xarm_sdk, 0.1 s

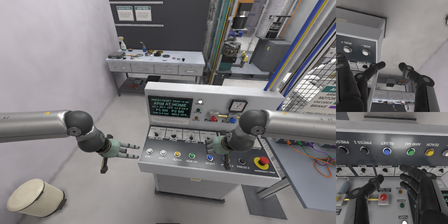R 471 -239 1091, 42 0 -91, 0 100 0, 36, tips 0 -28 145, 23 26 146, 0 26 146, -23 26 147. L 451 253 1080, 34 0 -94, 0 100 0, 30, tips 0 25 145, 23 -101 131, 0 -23 147, -23 -99 132. Base. Head 0 42. Camera 140 1 1638, 74 0 -67, 0 -100 0
right.set_servo_cartesian([471.4, -239.1, 1090.9, -179.7, 24.9, 180.0])
right.set_gripper_position(239)
right.move_thumb(0.0, -27.6, 144.5)
right.move_index(23.0, 25.6, 146.4)
right.move_middle(0.0, 25.6, 146.2)
right.move_ring(-23.0, 25.7, 146.8)
left.set_servo_cartesian([451.2, 252.6, 1080.1, 180.0, 19.6, -179.9])
left.set_gripper_position(199)
left.move_thumb(0.0, 24.6, 144.9)
left.move_index(23.0, -100.9, 130.7)
left.move_middle(0.0, -22.7, 146.7)
left.move_ring(-23.0, -99.4, 132.0)
base.move(0.0, 0.0, 0.0)
head.move(-0.1, 42.0)

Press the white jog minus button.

right.set_servo_cartesian([471.2, -239.3, 1090.9, -179.8, 24.9, 179.9])
right.set_gripper_position(243)
right.move_thumb(0.0, -27.9, 144.7)
right.move_index(23.0, 25.6, 146.3)
right.move_middle(0.0, 25.3, 146.4)
right.move_ring(-23.0, 25.6, 146.8)
left.set_servo_cartesian([451.1, 252.3, 1080.3, 180.0, 19.6, -179.9])
left.move_thumb(0.0, 24.5, 144.9)
left.move_index(23.0, -103.4, 129.1)
left.move_middle(0.0, -22.3, 146.1)
left.move_ring(-23.0, -103.2, 128.3)
base.move(24.8, 19.9, -1.0)
head.move(-0.1, 41.9)
